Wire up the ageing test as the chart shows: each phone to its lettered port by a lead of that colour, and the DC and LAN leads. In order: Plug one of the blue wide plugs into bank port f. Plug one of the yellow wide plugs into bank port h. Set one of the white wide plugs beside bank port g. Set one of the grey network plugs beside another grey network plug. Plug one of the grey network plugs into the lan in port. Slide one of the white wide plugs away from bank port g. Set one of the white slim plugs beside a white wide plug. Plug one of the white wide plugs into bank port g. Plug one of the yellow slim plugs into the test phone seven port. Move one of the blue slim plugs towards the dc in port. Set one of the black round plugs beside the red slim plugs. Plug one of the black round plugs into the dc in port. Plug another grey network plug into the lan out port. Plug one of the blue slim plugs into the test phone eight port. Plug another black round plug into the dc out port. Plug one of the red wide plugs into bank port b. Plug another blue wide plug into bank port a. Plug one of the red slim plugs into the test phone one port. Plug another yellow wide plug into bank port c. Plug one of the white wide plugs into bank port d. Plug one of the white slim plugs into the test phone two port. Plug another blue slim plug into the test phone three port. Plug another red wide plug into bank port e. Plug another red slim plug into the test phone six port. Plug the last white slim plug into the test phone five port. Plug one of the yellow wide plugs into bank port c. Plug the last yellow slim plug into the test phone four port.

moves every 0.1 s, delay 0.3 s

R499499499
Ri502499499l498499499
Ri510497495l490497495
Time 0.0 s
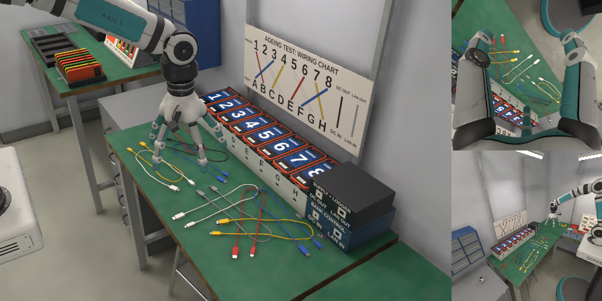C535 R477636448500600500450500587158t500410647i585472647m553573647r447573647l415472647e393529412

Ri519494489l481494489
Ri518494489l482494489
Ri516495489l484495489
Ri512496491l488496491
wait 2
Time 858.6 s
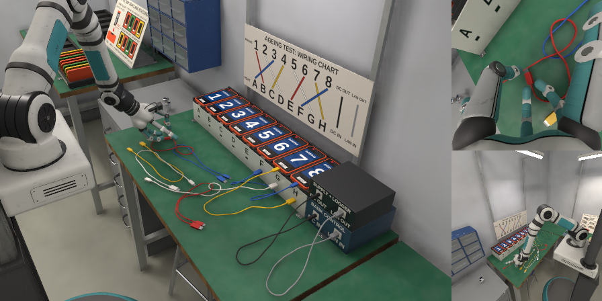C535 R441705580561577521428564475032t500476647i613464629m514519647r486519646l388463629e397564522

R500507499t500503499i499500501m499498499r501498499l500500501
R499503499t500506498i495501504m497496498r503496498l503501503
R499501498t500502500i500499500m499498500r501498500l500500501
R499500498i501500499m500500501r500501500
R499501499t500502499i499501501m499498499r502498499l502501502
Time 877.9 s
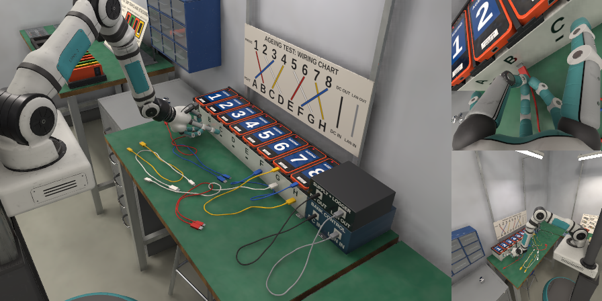C535 R476706586566562542448578466002t500495644i598468640m508507646r491507645l400468640e418573522

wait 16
R500497500501500499500
R500495501501501498500
R501495501502501497500
R502495501503501496500
R502496501503501495500
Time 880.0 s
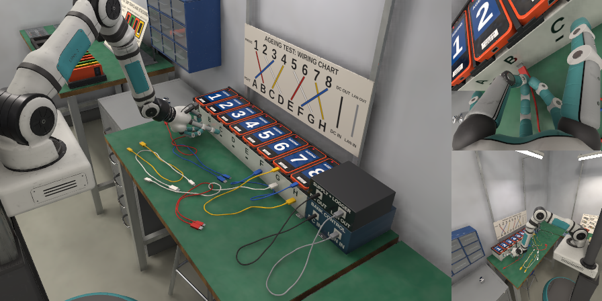C535 R476705586566562543448579467002t500495644i598468640m508507646r491507645l402468641e418573522

R503497502504501493500
R504498502506500491500r505497498
R505498503508500489500
R507497504508500488500
R508497506508500488500
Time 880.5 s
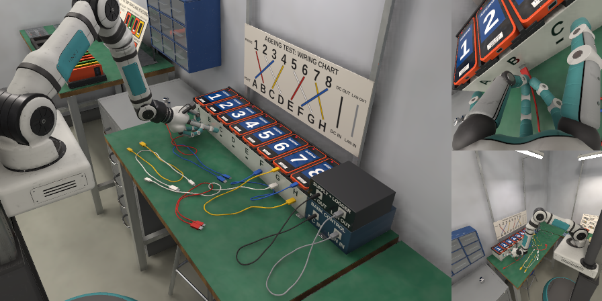C535 R476704586571555543453583471004t500495644i598468641m508510647r491509646l402468641e416575523

R510496506508500488500
R510495507508500489500
hold
hold
hold
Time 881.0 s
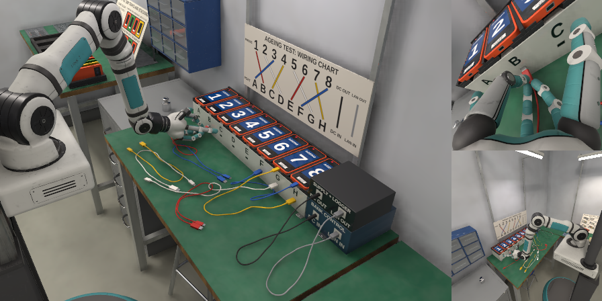C535 R476705586579537549469593480012t500495644i598468641m508516649r491516649l402468641e416585528

hold
hold
hold
hold
hold
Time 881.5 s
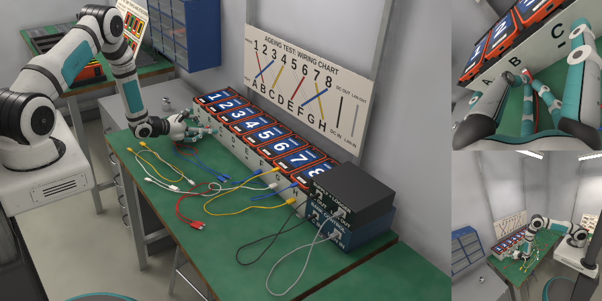C535 R476706586580533550473594482014t500495644i598468641m508518650r491518650l402468641e416587529

hold
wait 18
R508491505502500499500
R506491504500500501500
R505492503499501503500
R503493502498501505500
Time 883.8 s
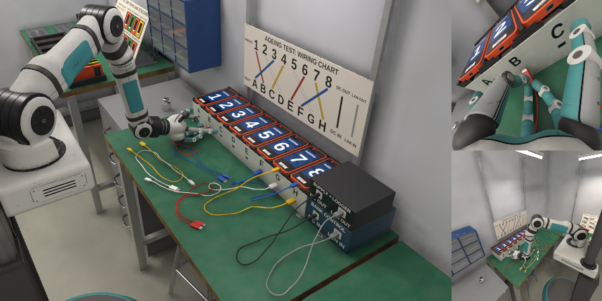C535 R477706586580533550472594482014t500495644i598468641m508518650r491518650l402468641e416587529

R502494502497500507500
R502494501496500507500
R501495500496500507500
R500496500496500507500
R499497499496500506500
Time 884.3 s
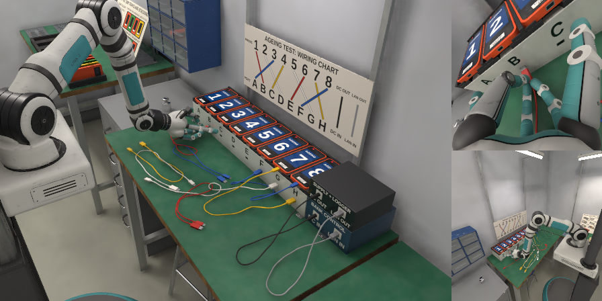C535 R476705586576545547462589476007t500495644i598468641m508513648r491513648l402468641e416581526

R498497498496500506500
R497497497497500505500
R496498497498500504500i499500500m496497498r504497498l501500500
Rt500502499i498501501m495496497r504497497l503501501
R499498499i496501502r505496497l504501502
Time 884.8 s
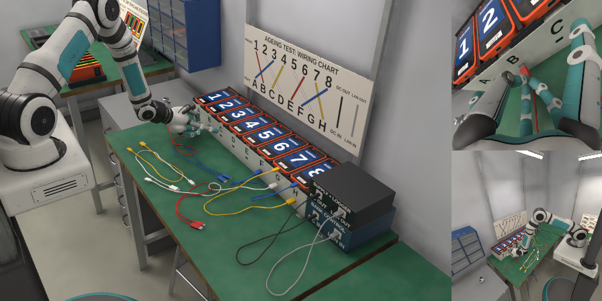C535 R475704586570558543451582469001t500495644i598468641m507507646r493507646l402468641e416574523

Ri494502503m495496497l505502503
Ri494502503r505497497l505502503
Rt500503499l504501502
Ri497501501l503501501
Rt500503498r505497497
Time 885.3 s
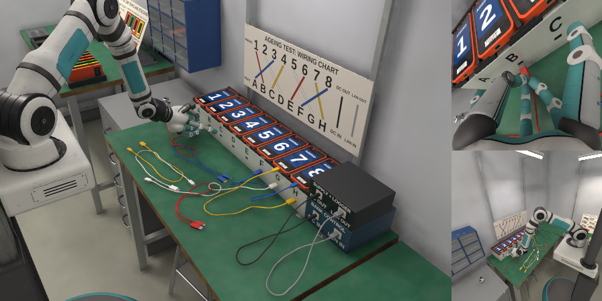C535 R474704585568560542449580468000t500495644i593470643m507506646r492506646l407470643e416573522

R500498499499500501500t500503498i499500501l501500501
R501497499499500502500
R501496500499500503500
R501497500498500504500
R502497500498500503500
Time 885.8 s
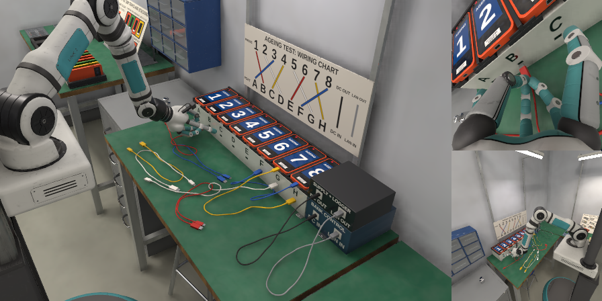C535 R474704585567561542448579467000t500496644i590471645m507506646r492507646l410471645e416572522

R502497499499500502500
R502498499
R502499500
R502499500
Rr505496497
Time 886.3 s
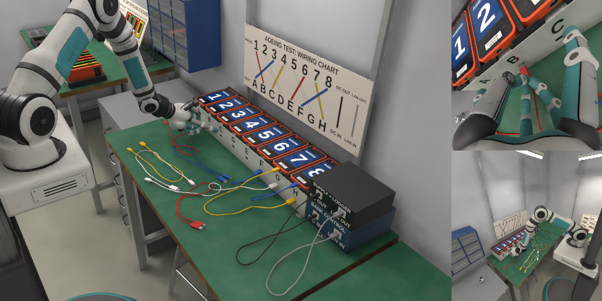C535 R475703586564565540444576466000t500496644i590471645m507506646r492507646l411471645e417570520

R502498500500500500500
Rm495495496
hold
hold
R498498499
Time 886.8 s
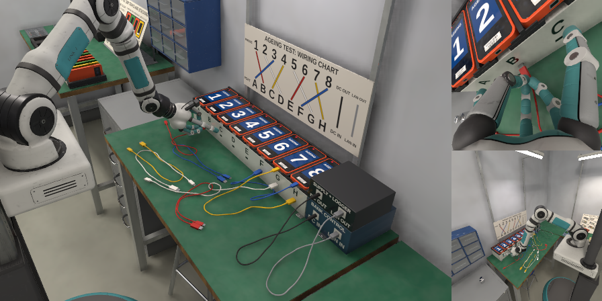C535 R475704586564566540444575465000t500496644i590471645m507507646r492507646l411471645e417571520

R496498497
R496498496t500498501m497499499r503500499l500500499
R497498497i505498497l495498497
R498499498i508498496l492497495
Ri509497495l491497495
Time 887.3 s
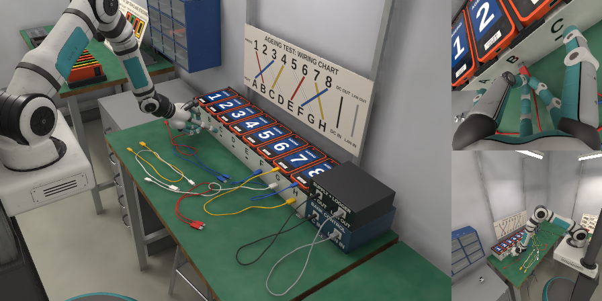C535 R475704585564566540444575465000t500496644i590471645m507506646r493506646l411471645e417570520

Rt500503499m495497497r504497498
R500500498t500505498i499500500m495495496r505496497l500500501
R501500499i496501502l505502503
R502500499t500499500i495502503m497499499r503500499
R503499500i500501500l500501500
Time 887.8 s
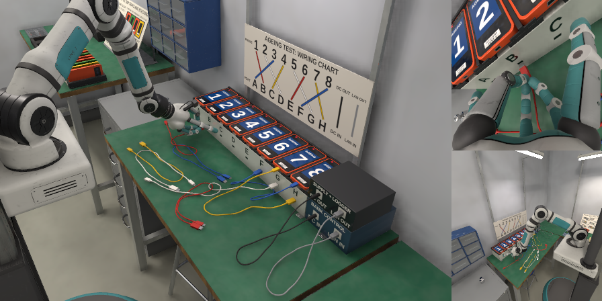C535 R474704585564566540444575465001t500494645i598468641m507507646r493507646l402468640e417570520

R502499500t500498502i518494487m499502500r501502501l481494486
Rt500502502m499501500
hold
Rt500501498i504499497m497497498r503498498l496499497
Rt500503496i498501501m495495496r505495496l504501503
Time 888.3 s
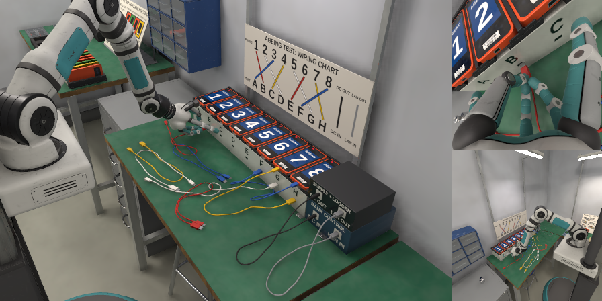C535 R475704586564566540444575465002t500494645i599468640m507507647r493507646l401468640e417571520

Rt500505496i494502505m494493496r506493496l506502505
Rt500502500i494502505m496496499r504497499l506502505
Rt500502500i494502505m496497499l506502505
Ri494502505l506502504
R499499500i496501503
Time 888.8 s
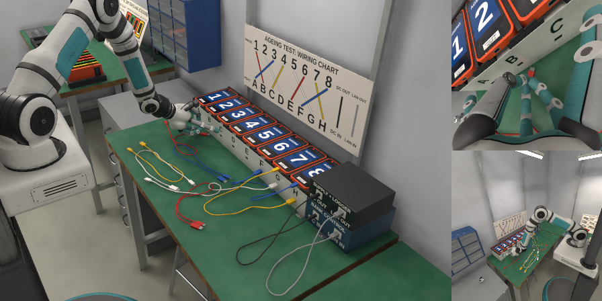C535 R475704586564566540444575465000t500495645i608465633m506506646r493506646l392465634e417571520

R498500503
R496501507t500502499i501500499l499499499
R494501511500500501500t500500499i506498495m497498498l494498496
R493501513t500496500i510497492m500502499r501502499l490497492
R492502514t500494500i509497492m501503499r500503499l490497492
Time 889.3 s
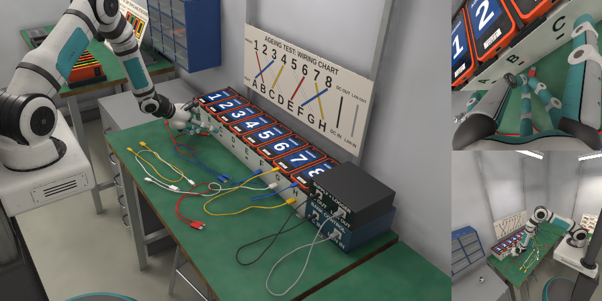C535 R475704587564566540444575465000t500494646i602467638m506506647r493506647l399467638e417571521

R494502512t500496501i506498495m500503500l494498495
R496500507t500495500m501504500r498504500
R497499503t500496500m501504500r498504500l499500499
hold
hold
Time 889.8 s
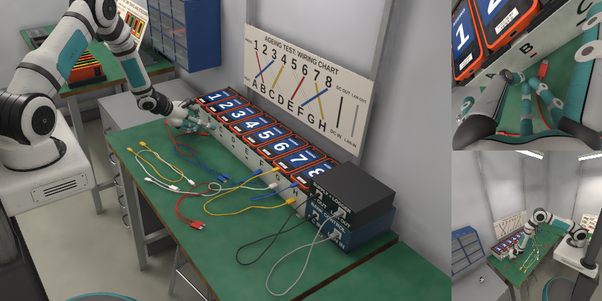C535 R471706594564566540443575465007t500489647i613463629m507509647r493509646l388464630e414574524

hold
R500500499
R501501500500500499500
R503503501501500497500
R504506501503500496500
R505508501504500495500
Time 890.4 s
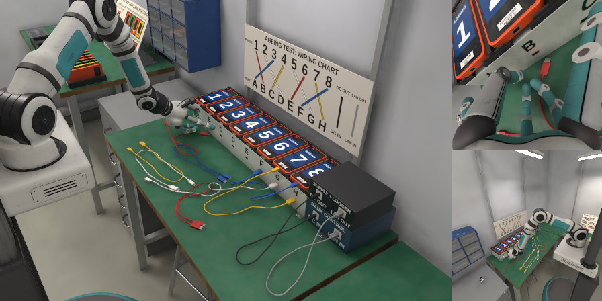C535 R471706595564566540444575465014t500485647i613463629m509512647r491512646l388464629e414575524

R504508498
R503505496
R503502492500500501500
R502501489499500502500m502501501
R501500487498500502500r501502501
